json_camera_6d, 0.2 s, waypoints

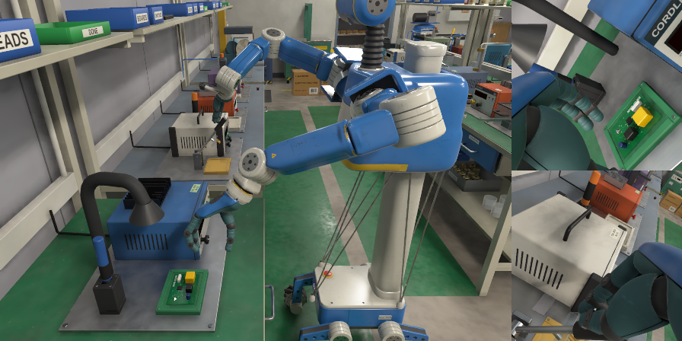R -163 -207 1428, -28 86 43, 2 -44 90, 0, tips 15 41 124, 22 51 126, 4 49 125. L -102 177 836, -3 98 19, 100 3 0, 59, tips 15 -10 125, 21 -84 125, 4 -84 125. Base. Camera 655, -2 -90 -44
{"right": {"position": [-0.163, -0.207, 1.428], "rotation": [-0.961, -0.258, -0.104, 0.022, -0.440, 0.898], "gripper": 0.000, "thumb": [0.015, 0.041, 0.124], "index": [0.022, 0.051, 0.126], "middle": [0.004, 0.049, 0.125]}, "left": {"position": [-0.102, 0.177, 0.836], "rotation": [0.009, -0.194, 0.981, 1.000, 0.029, -0.003], "gripper": 0.059, "thumb": [0.015, -0.010, 0.125], "index": [0.021, -0.084, 0.125], "middle": [0.004, -0.084, 0.125]}, "base": [0.000, 0.000, 0.000]}

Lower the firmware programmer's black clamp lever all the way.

{"right": {"position": [-0.121, -0.180, 1.441], "rotation": [-0.933, -0.332, -0.141, 0.022, -0.442, 0.897], "gripper": 0.000, "thumb": [0.016, 0.045, 0.123], "index": [0.021, 0.048, 0.125], "middle": [0.004, 0.049, 0.125]}, "left": {"position": [-0.076, 0.154, 0.817], "rotation": [0.010, -0.196, 0.981, 1.000, 0.026, -0.005], "gripper": 0.060, "thumb": [0.015, -0.009, 0.125], "index": [0.021, -0.085, 0.126], "middle": [0.004, -0.084, 0.125]}, "base": [0.000, 0.000, 0.000]}
